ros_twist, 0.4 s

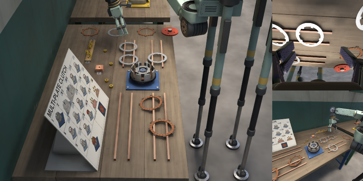R 587 -107 101, -30 4 -95, 2 -100 -5, 106. Base. Camera 490 1706 1052, 2 -80 -60, -100 -1 -1

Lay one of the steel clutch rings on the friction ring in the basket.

twist: {linear: {x: 0.076, y: -0.245, z: -0.061}, angular: {x: 0.07, y: 0.23, z: -0.84}}
gripper: {position: 0.106}
cmd_vel: {linear: {x: 0.000, y: 0.000}, angular: {z: 0.000}}
